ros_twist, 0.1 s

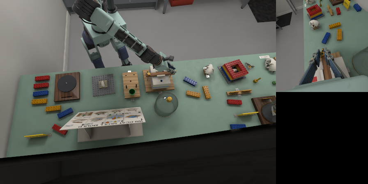R 576 252 144, 27 62 -73, 91 -40 0, 16. Base. Camera 879 -228 1028, -30 21 -93, 51 86 3

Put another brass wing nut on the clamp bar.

twist: {linear: {x: 0.000, y: 0.002, z: -0.017}, angular: {x: 0.00, y: 0.00, z: 0.00}}
gripper: {position: 0.013}
cmd_vel: {linear: {x: 0.000, y: 0.000}, angular: {z: 0.00}}
